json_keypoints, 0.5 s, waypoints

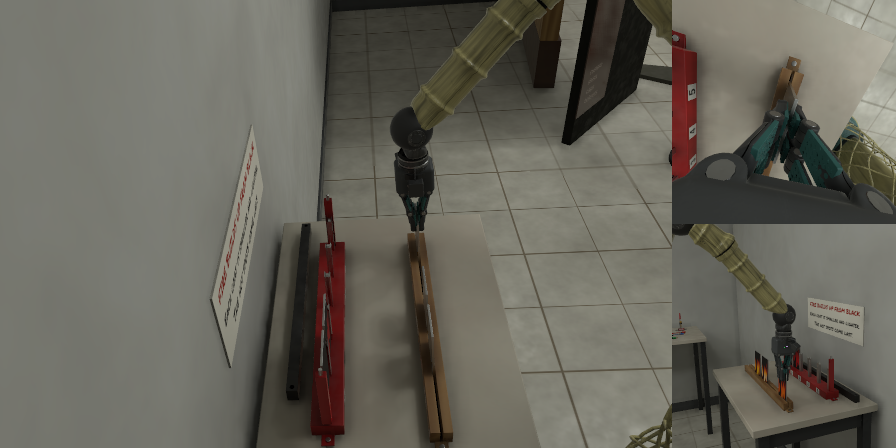R 744 -266 120, -5 0 -100, -97 -24 5, 3. Base. Camera 578 829 1009, 24 -74 -63, -96 -25 -7
{"arm": {"points": [750.1, -265.8, 239.9, 754.9, -263.2, 119.5, 732.5, -268.7, 120.7]}, "base": [0.0, 0.0, 0.000]}

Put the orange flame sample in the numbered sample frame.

{"arm": {"points": [751.4, -265.3, 260.5, 755.1, -263.0, 140.2, 735.7, -267.7, 141.1]}}
